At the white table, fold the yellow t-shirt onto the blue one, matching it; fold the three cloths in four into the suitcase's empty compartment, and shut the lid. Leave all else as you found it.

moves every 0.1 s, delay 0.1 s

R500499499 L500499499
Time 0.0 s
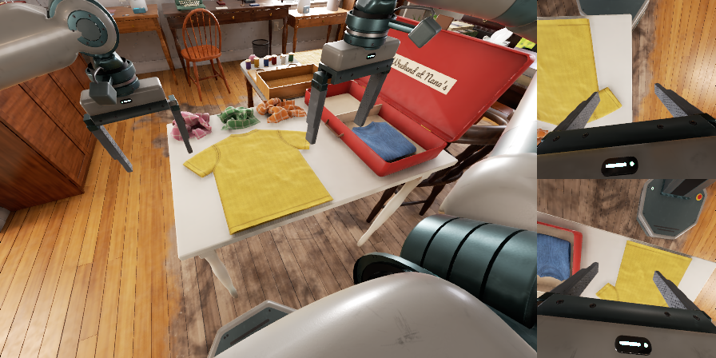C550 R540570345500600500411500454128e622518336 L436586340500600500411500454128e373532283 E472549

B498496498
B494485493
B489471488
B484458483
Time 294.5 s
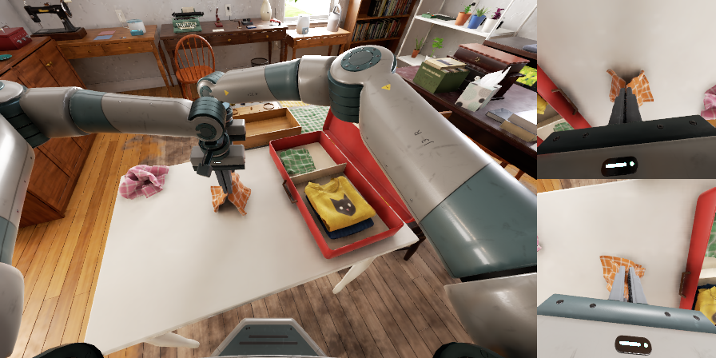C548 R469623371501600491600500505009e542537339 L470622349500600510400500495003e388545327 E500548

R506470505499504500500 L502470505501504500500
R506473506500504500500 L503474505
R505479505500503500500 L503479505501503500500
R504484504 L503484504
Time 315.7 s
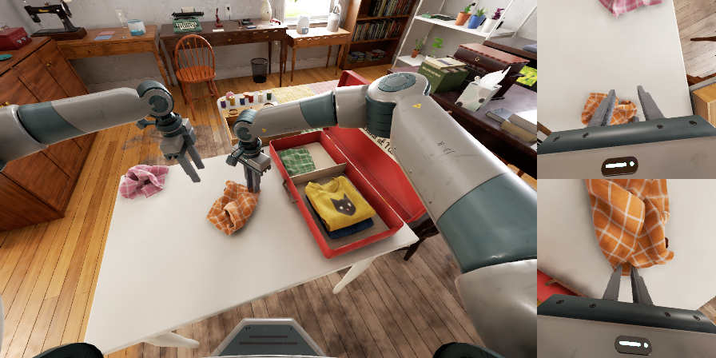C548 R488645368500600500425500566024e563549341 L443625367514599500500500600051e368554312 E500548

R502501498
R503501497501500500494
hold
R503501497500500500495
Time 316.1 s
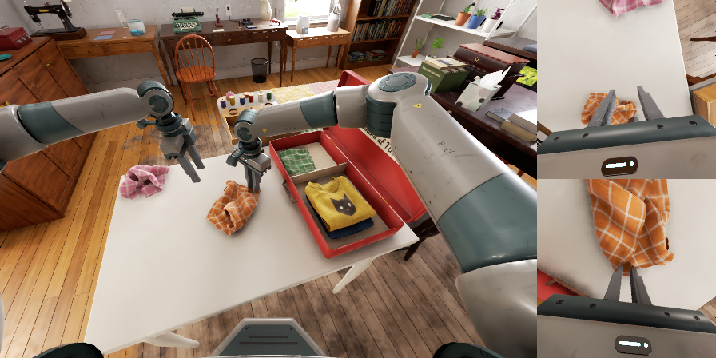C548 R488645368500600500425500566018e564548341 L443625367514599500500500600051e368554312 E500548

R504501497
R504501497500500500496
R504501496
R504501496500500500497
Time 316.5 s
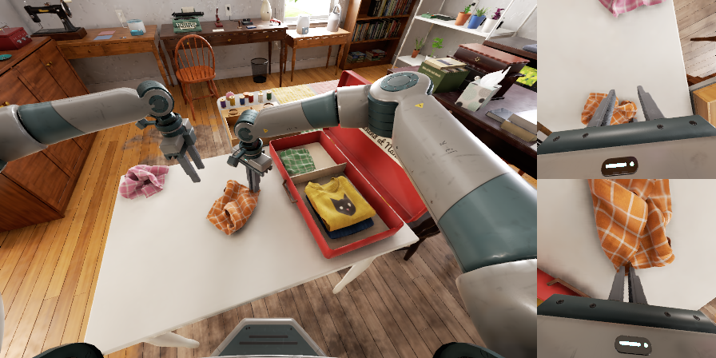C548 R489645367500600500425500566009e565548341 L443625367514599500500500600051e368554312 E500548

hold
R503501497500500500506
hold
R502501498500500500495
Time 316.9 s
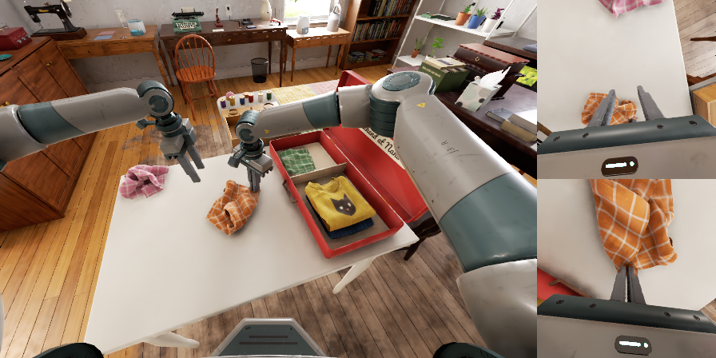C548 R489645367500600500425500566005e565548341 L443625367514599500500500600051e368554312 E500548

hold
hold
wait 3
R501498499
R501496499500500500510
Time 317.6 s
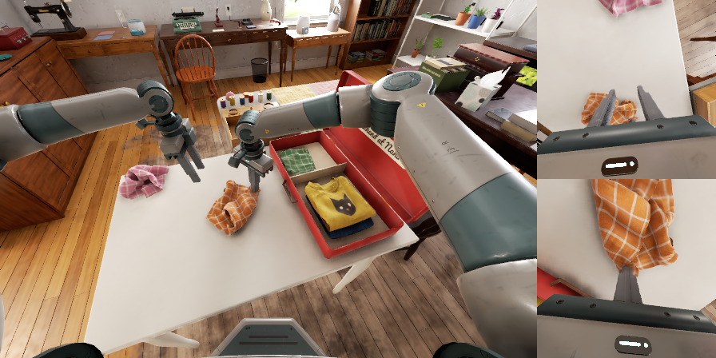C548 R489645367500600500425500566000e565548341 L443625367514599500500500600051e368554312 E500548

R501495499500500499509
R500494500500500499509
R497495502499500498500
R494497504498500498509
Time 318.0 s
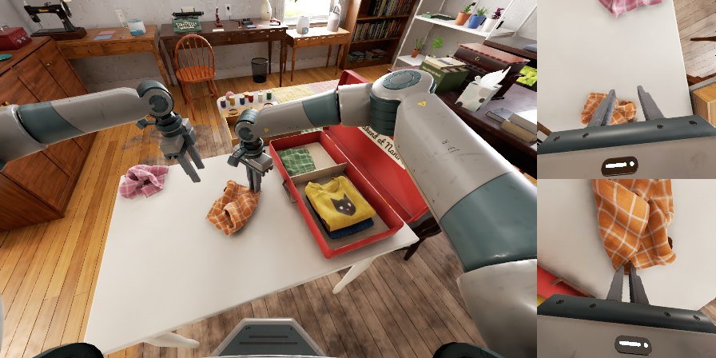C548 R489644367501600499425501566019e564547341 L443625367514599500500500600051e368554312 E500548

R494499504498500498500
R496502502498500498500
R499504501
R500505499 L501499499
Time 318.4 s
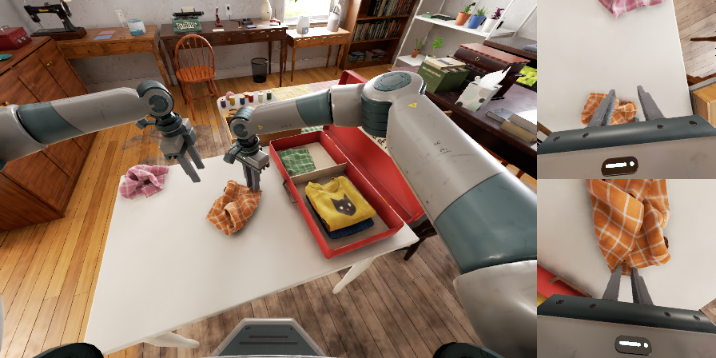C548 R488644368503600497425505566022e561549341 L443625367514599500500500600051e368554312 E500548

hold
hold
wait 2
R502501499
R503501498500500500496
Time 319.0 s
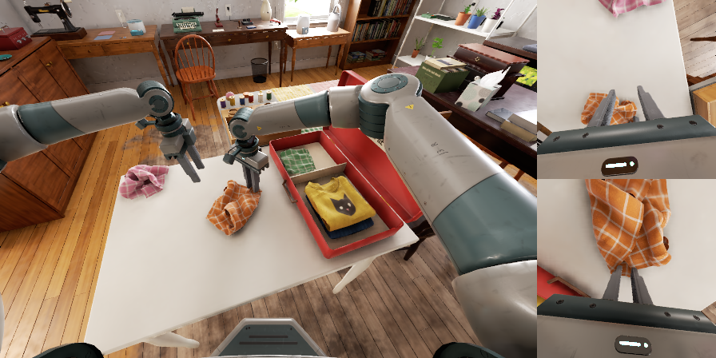C548 R487645368503600497425505566021e560549341 L443625367514599500500500600051e368554312 E500548

R503501497500500499500
R504501497499500499496
R504501497
R504501497499500498496
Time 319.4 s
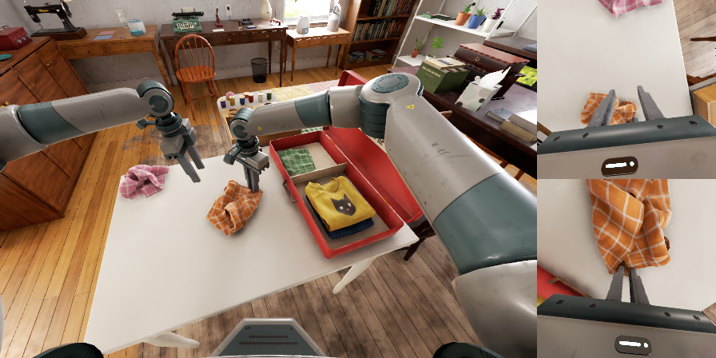C548 R488645368504600497425505565013e560549341 L443625367514599500500500600051e368554312 E500548

R504501497499500498500
R504501496499500498497
R504501496499500498500
R504501497499500498505
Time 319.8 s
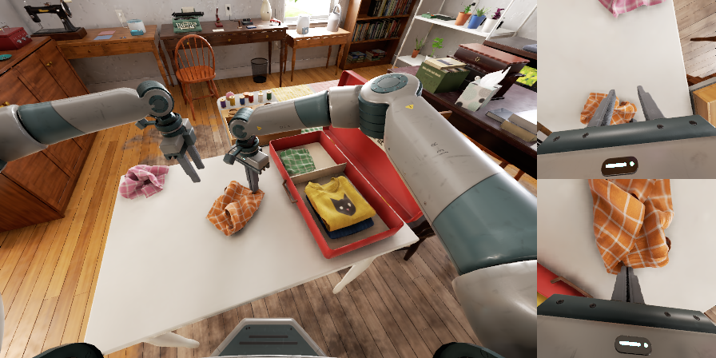C548 R489645367505600495425507566003e560549341 L443625367514599500500500600051e368554312 E500548

hold
hold
hold
R502501498500500500495
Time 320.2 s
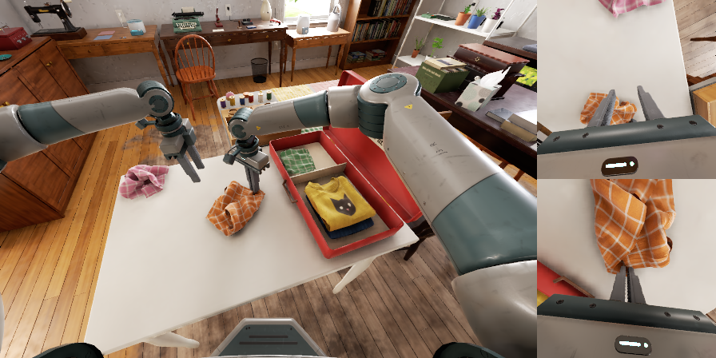C548 R489645367507600495425509565006e560549341 L443625367514599500500500600051e368554312 E500548

hold
hold
hold
hold
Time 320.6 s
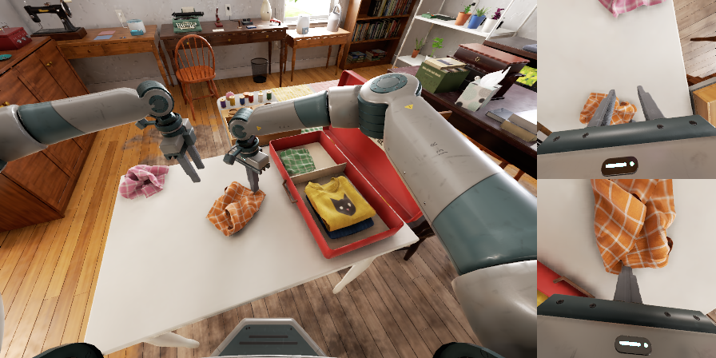C548 R489645367506600494425508565000e560549341 L443625367514599500500500600051e368554312 E500548

hold
R501498499
R501495499500500500510
R501491499500500500509
R502487499501500501511
R504484497502500502500
R506483496503500503507
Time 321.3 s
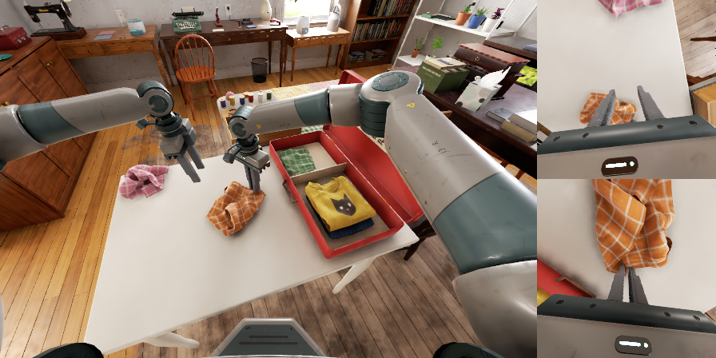C548 R489642367506600495425508566017e561547341 L443625367514599500500500600051e368554312 E500548

R508485494503500504500
R510486494503500504503
R510489493503500504500
R509492494
